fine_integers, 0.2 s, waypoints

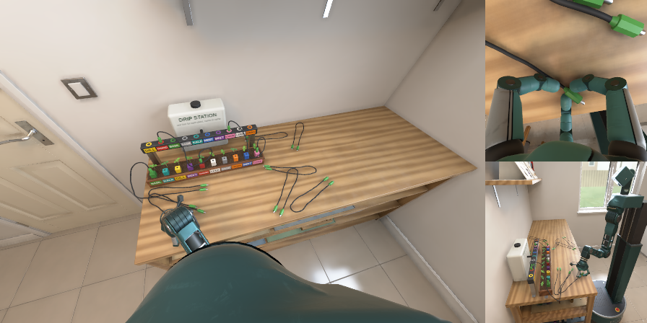R 366 172 -1, 1 0 -100, -70 -71 -1, 18, tips 0 -20 134, 13 8 137, -15 8 137. Base. Camera 104 -19 708, 62 -15 -77, -24 -97 0
36597,17241,-123,-29047,11890,-97,1831,0,-2015,13375,1337,772,13681,-1453,839,13668,0,0,0

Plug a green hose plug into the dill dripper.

36491,17193,-448,-29122,11916,-12,36,0,-1209,13076,25,15,12625,13,-21,12612,-10,0,0
